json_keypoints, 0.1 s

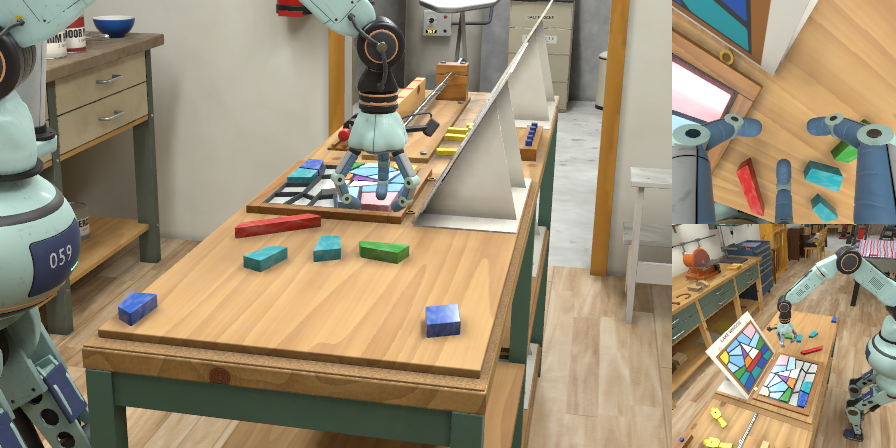R 534 168 60, 1 1 -100, 6 -100 -1, 55, tips 0 -35 136, 31 18 138, -31 18 137. Base. Camera 855 -1368 519, -23 93 -30, 97 25 0
{"arm": {"points": [533.3, 166.3, 180.4, 531.7, 205.7, 61.0, 536.4, 130.5, 59.9], "thumb": [0.0, -35.1, 136.4], "index": [31.3, 17.9, 137.7], "middle": [-31.2, 17.8, 137.0]}, "base": [0.0, 0.0, 0.000]}

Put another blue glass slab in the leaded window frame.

{"arm": {"points": [557.3, 111.4, 179.4, 556.0, 150.0, 59.6, 562.1, 74.4, 59.2], "thumb": [0.0, -34.9, 136.3], "index": [31.5, 17.6, 137.7], "middle": [-31.5, 18.0, 137.1]}}
